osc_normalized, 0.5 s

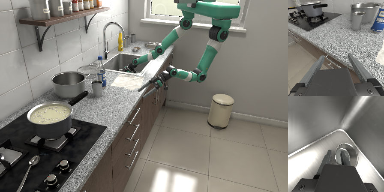R 500 -435 747, 64 -20 -75, 7 -95 31, 30. L 536 200 932, 84 0 -54, 0 -100 0, 80. Base. Camera 1045 1350 1597, -36 -80 -48, -92 39 4

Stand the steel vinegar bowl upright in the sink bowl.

[0.011, 0.036, 0.466, -0.078, -0.159, 0.002, -0.75, 0.000, 0.000, 0.000, 0.000, 0.000, 0.000, -1.00, 0.000, 0.000, 0.000]
